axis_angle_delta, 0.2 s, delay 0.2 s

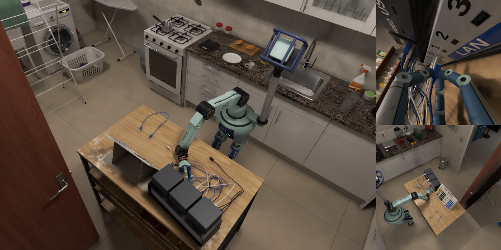R 698 103 54, 65 76 -3, -9 4 -100, 6, tips 0 -19 146, 7 3 146, -4 6 141. Base. Camera 1480 641 1574, -56 -41 -72, -64 77 6

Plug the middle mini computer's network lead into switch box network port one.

position: 0.6 0.1 0.0; rotation: 0.74 0.56 -0.38 2.7; gripper: 0.0; thumb: -0.1 2.0 -1.1; index: -1.1 -1.5 -1.0; middle: 0.8 -0.9 -0.7
